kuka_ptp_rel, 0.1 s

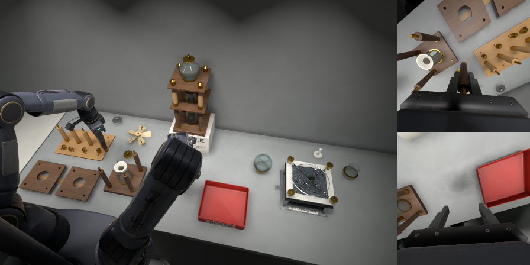R joints 22 20 16 118 -36 46 32, 382 -278 981, 1 0 -100, -23 -97 0, 72. L joints -36 42 -33 94 2 53 152, 491 129 1003, 0 1 -100, 59 81 0, 21. Torso joints 585. Base. Camera -119 -472 1887, 63 15 -77, 21 -98 -2

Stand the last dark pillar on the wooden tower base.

L: PTP_REL {A1 -3.56, A2 2.30, A3 -3.41, A4 0.65, A5 4.57, A6 -0.56, A7 4.15}
L: GRIP(0.4)
